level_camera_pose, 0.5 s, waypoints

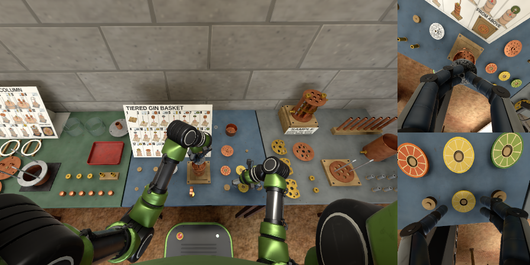R 220 865 240, 1 100 0, 100 -1 1, 60, tips 0 -39 145, 12 38 147, -12 38 147. L 2 710 321, -4 100 -3, 90 5 43, 3, tips 0 10 144, 12 -9 146, -12 -10 146. Base. Head 0 58. Camera 912, 0 85 53, 100 0 0
R555716310501600500600499501060t500500500i500500500m500500500 L501677330496600497590505543003t500500500i500500500m500500500 B500500500 E500500

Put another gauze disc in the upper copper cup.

L501681330496600497590505543000t500497499i500502499m500504498
